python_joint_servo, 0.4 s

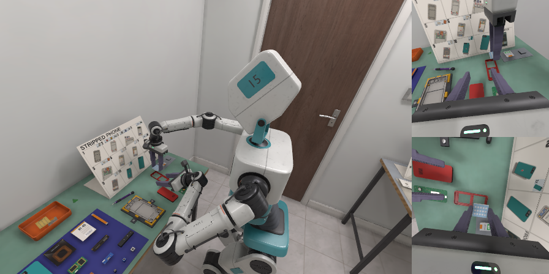R joints 92 3 -96 48 -85 87 -33, 587 -37 54, 0 0 -100, 98 -20 0, 44. L joints 52 34 -81 130 0 -84 -104, 494 51 66, 84 -19 -50, -22 -97 0, 62. Torso joints 276. Base. Camera 89 710 807, 24 -82 -51, -94 -33 9
right.servo_j([1.605, 0.044, -1.681, 0.835, -1.476, 1.513, -0.584])
right.gripper.move(0.044)
left.servo_j([0.915, 0.595, -1.417, 2.271, -0.005, -1.474, -1.815])
left.gripper.move(0.062)
torso.move(0.276)
base.move(0.000, 0.000, 0.000)

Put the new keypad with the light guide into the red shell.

right.servo_j([1.572, -0.001, -1.693, 0.809, -1.490, 1.479, -0.544])
right.gripper.move(0.042)
left.servo_j([0.945, 0.897, -1.342, 2.276, 0.127, -1.188, -1.855])
